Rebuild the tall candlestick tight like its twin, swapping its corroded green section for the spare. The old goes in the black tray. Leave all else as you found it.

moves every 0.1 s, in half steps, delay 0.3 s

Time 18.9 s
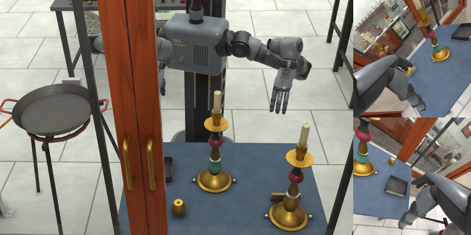C538 R475765618500600501466500406096t517487622i529606624m506607625r482607621e407732688 L594757601499600501534500594096t517513622i529394623m506393625r482393621e635769681

hold
R499500502 L498500499
R497500503 B501500502
R496500505 L496500501500502500500 B502500505
R496500507500502500500 L495500503 B502500509
R495500509 L495500503 B503500512
R494498513500502500500 L493498502500502500500 B504500513
R489500516500504500500 L485500500500504500500 B505500515
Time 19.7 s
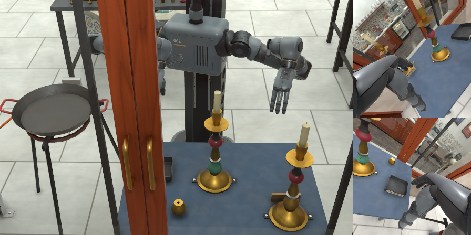C538 R475766618500600500467500406096t517487622i529606624m506607625r482607621e407732687 L594757601500600501534500594096t517513622i529394623m506393625r482393621e635769681

R482502518500506500500 L478500496500506500500 B505500517
R478500519500506500500 L476500497500506500500 B506500519
R477500522500506500500 L474500497500506500500 B506500519
R474500524500508500500 L470500495500506500500 B507500521
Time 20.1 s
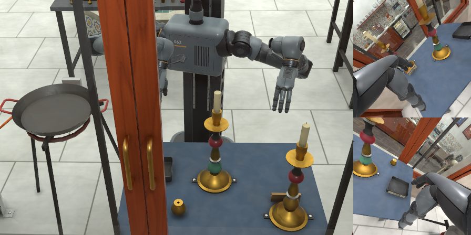C538 R477765618500600500468500405096t517487622i529606624m506607625r482607621e407732683 L597757603499600501532500595096t517513622i529394623m506393625r482393621e637769683

R473500528502508501500 L468500495500508500500 B507500522
R473500528502508501500 L469500493500508500500 B507500523
R471500527500508500500 L467500492500508500500 B507500523
R469500528500508500500 L464500494499510502500 B508500524
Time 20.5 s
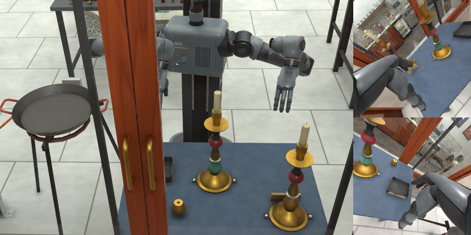C538 R478765617500600500469500405096t517487622i529606623m506607625r482607621e405732679 L598757604500600501531499595096t517513622i529394623m506393625r482393621e639767685

R466500530500510500500 L460500493499510502500 B508500524
R467500528500510500500 L462500489500508500500 B507500523
R467500528502508501500 L464500489500508500500 B507500522
R466498530502508501500 L463500491500510500500 B507500522
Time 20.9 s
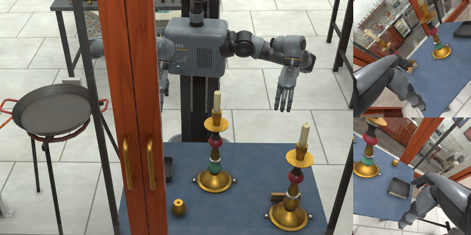C538 R479765617500600500470500405096t517487622i529606623m506607625r482607621e404731674 L599757604499600501531500595096t517513622i529394623m506393625r482393621e641764688

R469500527500510500500 L463500491500510500500 B507500521
R470502525500510500500 L465500490500508500500 B506500519
R471500523500508500500 L467498491499508502500 B506500518
R473500521500506500500 L469500491499508502500 B505500516
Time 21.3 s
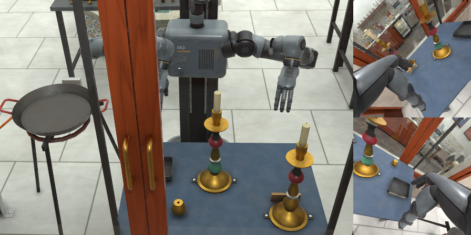C538 R478765617500600501469501405096t517487622i529606623m506607625r482607621e402729671 L598757604500600501531499595096t517513622i529394623m506393625r482393621e644760689

R475500520500506500500 L471500492500506500500 B504500514
R478500519501506502500 L476500491500506500500 B503500511
R478500517502506501500 L478498491498506499500 B503500509
R484500512500506500500 L479500492498504499500 B503500507
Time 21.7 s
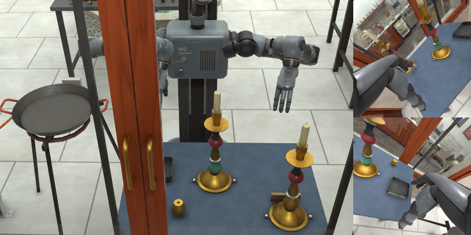C538 R478766617501600500469500405096t517487622i529606623m506607625r482607621e401728670 L597757603499600501532499595096t517513622i529394623m506393625r482393621e646756691

R487498509 L483500493500504500500 B502500504
R490498505500502500500 L488500492
R491500504500502500500 L491500495499502502500
R493500504500502500500 L492500498499502502500
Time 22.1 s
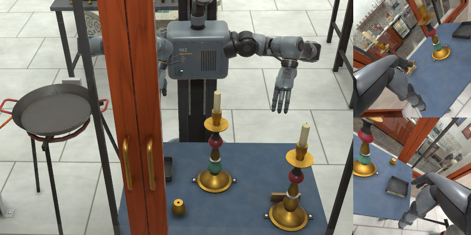C538 R476766618500600500467500406096t517487622i529606623m506607625r482607621e400726671 L596757602500600500533500595096t517513622i529394623m506393625r482393621e647753691

hold
L499498498
hold
L500500500
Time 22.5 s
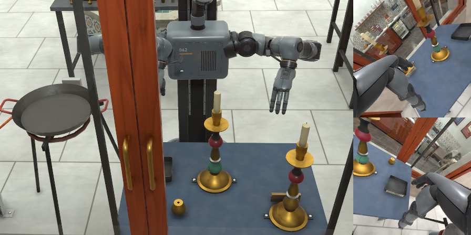C538 R475765619500600500466500406096t517487622i529606623m506607625r482607621e399726673 L594757601499600501534500594096t517513622i529394623m506393625r482393621e647751690

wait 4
Lr501507501
Lr503532498
Lr505560475
Lr504555450
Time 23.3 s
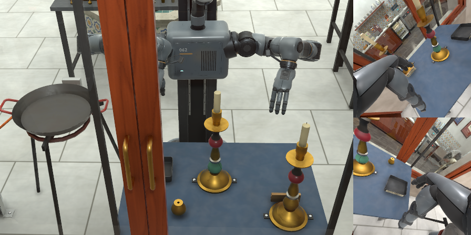C538 R474765618500600500466500406096t517487622i529606623m506607625r482607621e399726673 L594757601499600501534500594096t517513622i529394623m506393625r482393621e647751690

Lr502530455
hold
Lr500501493
Lr500500495
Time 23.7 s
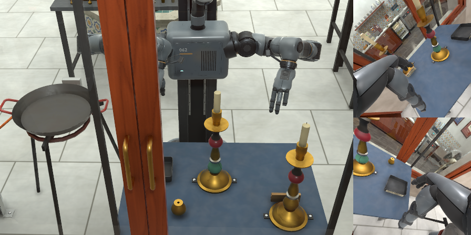C538 R474765618500600500466500406096t517487622i529606623m506607625r482607621e399726673 L594757601499600501534500594096t517513622i529394623m506393625r487454595e647751689

Lr500499496
Rr501494501 Lr500499497
Rr503467498
Rr505439475
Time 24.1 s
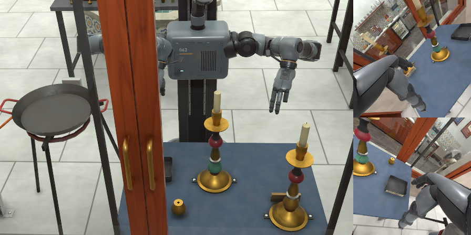C538 R474765618500600500466500406096t517487622i529606623m506607625r482607621e399726673 L594757601499600501534500594096t517513622i529394623m506393625r487461570e647751690

Rr504447454
Rr502472452
hold
hold
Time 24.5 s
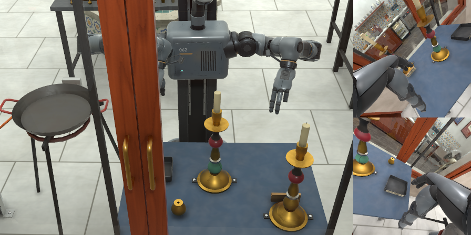C538 R474765618500600500466500406096t517487622i529606623m506607625r485568616e399726673 L594757601499600501534500594096t517513622i529394623m506393625r487460567e647751690

Rr500500496
Rt500505501i500496501m500495500 L493496494501502502500t500495501i500504501m500505500
Rt500510502i499490501m500489500 L481490478503504505500t500490502i499510501m500511500
Rt500514502i499488501m500488500 L469484464504506507500t500487502i499512501m500512500
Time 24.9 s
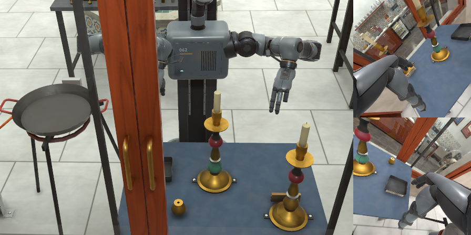C538 R474765618500600500466500406096t517487622i529606623m506607625r487540569e399726673 L594757601499600501534500594096t517513622i529394623m506393625r487460567e647751690

Rt500511501i499488500m500488500 L460476453505508510500t500490501i500505500m500505500e491438460
Rt500507500i499489500m500488500 L459472447507510512500t500496500i500501500e484466439
Ri500496500m500495500 L453468439506510514500t500499501i500503500m500503500r500500499e471510406
Rt500504498i500496500m500495500 L442466429508512517500t500509498i500501500m500501500r500499500e459530384
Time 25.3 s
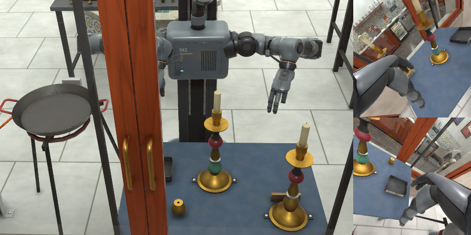C538 R475765619500600500466500406084t517496623i528596625m506597625r487541567e399726673 L590755597496600503537499593084t517505623i528404625m506403625r487460567e646745686

Rt500499500 L435462423510514517500t500504498i500502500m500503500r500499500e445520382
Rt500511501i499491500m500491499r500500498 L433462422508514517500t500499499r500500501
Rt500504500i500499500m500499500r500499500 L436462427508514517500r500501500
Rt500509500i500497500m500497500r500500499 L436460425508514517500t500496501i500502500m500502500
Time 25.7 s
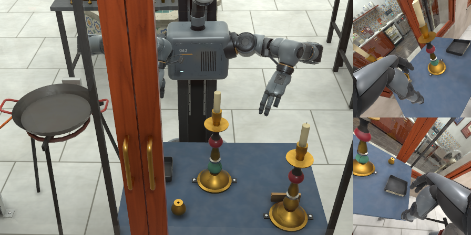C538 R475765619500600500466500406066t517504624i527587625m506587625r487541567e399726673 L579748584486599510545497589078t517502625i528407625m506406625r487460566e640744667

Rt500498499i500504500m500504500r500500501 L439462424508514517500t500484501i499508500m500508499r500500497
Rm500503500 L437464423508514517500t500499500i500501500m500501500r500499500
L440466428508512517500i500497500m500497500r500500501
L443466431506512516500
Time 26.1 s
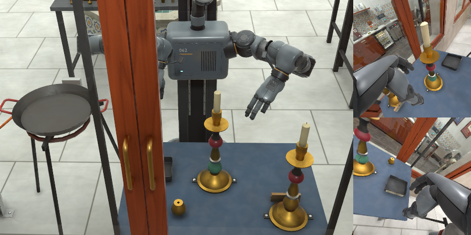C538 R474765619500600500466500406055t517511624i527582625m506582624r487540566e399726673 L564740567476595519555497584076t517500624i528408625m506408625r487460567e625743645

L455472445505508512500
L469482462504506509500
L485490479
hold
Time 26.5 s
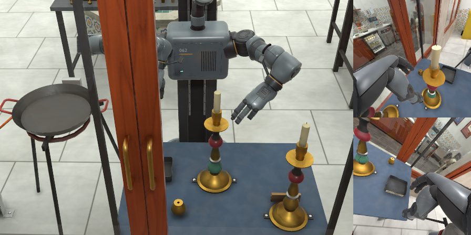C538 R474765618500600500466500406060t517508623i527585625m506585624r487540567e399726673 L550732552468590529564498577073t517498624i528409625m506408624r487460567e603734631

hold
hold
hold
hold
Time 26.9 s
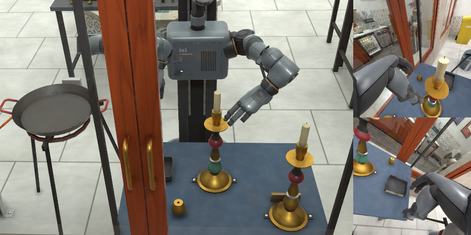C538 R474765618500600500466500406060t517508623i527585625m506585624r487540567e399726673 L545730547465588531566499575075t517499624i528408625m506408624r487460567e592728628

L486506511500506500500i500501500m500502500
L473514521500514500500t500494500i499506500m500507500
L459522532500522500500t500490500i499511500m500512500
L452526542500526500500t500490500i499511500m500512500
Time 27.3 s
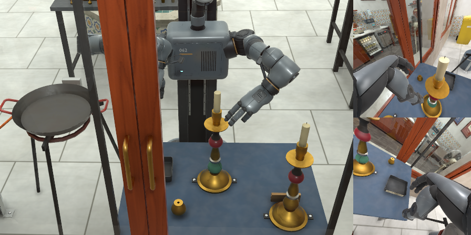C538 R474765618500600500466500406060t517508623i527585625m506585624r487540567e399726673 L546730547465588531566500575075t517499624i528408625m506408624r487460567e592728628

L451528546500528500500t500490500i499511500m500512500
L456528545500526500500t500491500i499512500m500512500
L467522536500520500500t500491500i499512500m500512500
L479516523500514500500t500491500m500507500e504508501
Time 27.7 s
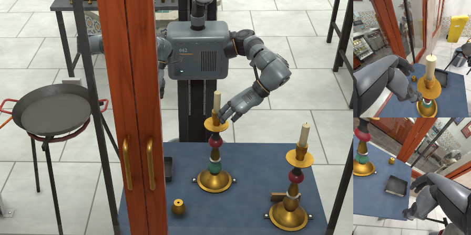C538 R474765618500600500466500406060t517508623i527585625m506585624r487540567e399726673 L538734554470588536576500565056t517491624i527418625m506419624r487460567e593733627

L490508512502508501500t500490499i500500499m500505500e502498501
Lt500498499i500504499m500502499
Lt501486496i499511497m500509497r500500498
Lt503473491i498519495m500516493r500500497
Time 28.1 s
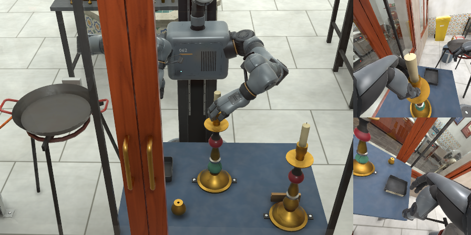C538 R474765618500600500466500406060t517508623i527585625m506585624r487540567e399726673 L530739561476589540585500552033t517480624i526429625m506432625r487460567e593738627

L501498504t504466487i498521493m500519492r500500497
Li498520494r500500497
Lr500500497
Lr500500497
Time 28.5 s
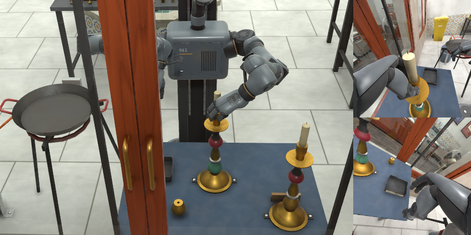C538 R474765618500600500466500406060t517508623i527585625m506585624r487540567e399726673 L530740561476588540586500551029t517477623i526431625m506432624r487460566e593738627

Lr500500497
Lt504470489i498519494m500518493r500500497
Lt504472491i499518495m500516494
L501498504500492500500t504473491i499517495r500499498
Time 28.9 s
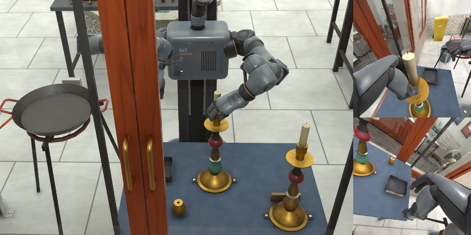C538 R474766618500600500466500406060t517508623i527585625m506585624r487540567e399726673 L530740561476588540586500551028t516476623i526431625m506432624r487460561e594738627

L503498505500480500500t504474492
L502498507500464500500i499516495m500515494r500499499
L504498507500452500500t505475492r500499499
L504500507500440500500r500499499
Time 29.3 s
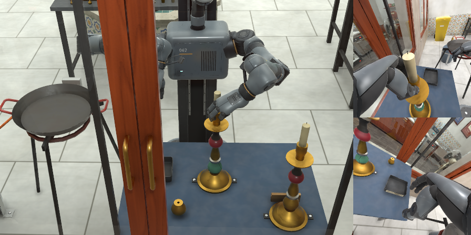C538 R474766618500600500466500406060t517508623i527585625m506585624r487540567e399726673 L530740561474588539583500555028t516476623i525431625m506432624r487459558e595738627

L504500509501434502500r500499499
L502498509501456502500t505473492i499517495
Lt505472491m500516494
Li498518494m500517493
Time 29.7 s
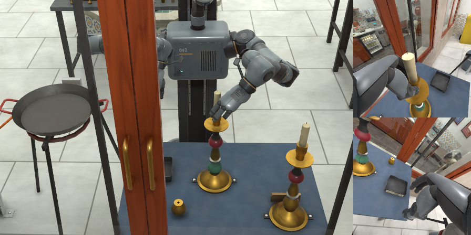C538 R474765618500600500466500406060t517508623i527585625m506585624r487540567e399726673 L530739562462589526557500582028t516476623i525431625m506432624r487458557e606744631

L499498504
L499498504500498500500t505471490
L499498504500488500500m500517493
L500500506500472500500
L500500508500440500500
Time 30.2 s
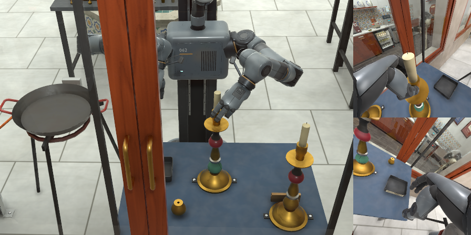C538 R474766618500600500466500406060t517508623i527585625m506585624r487540567e399726673 L531739562458588521546500589028t516476623i525431625m506432624r486458556e610745634

L499500510502414501500
L497500512499400502500
L495500511500396500500
L493500508500396500500
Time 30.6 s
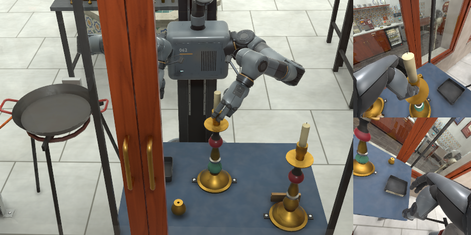C538 R474765618500600500466500406060t517508623i527585625m506585624r487540567e399726673 L531739562456588515532500595028t516476623i525431625m506432624r486458556e614745636

L491500508499396502500e428466462
L490500505499396502500e420430468
L488502505502398501500t506470490i498518494e416392482
L487502502500402500500e406362500
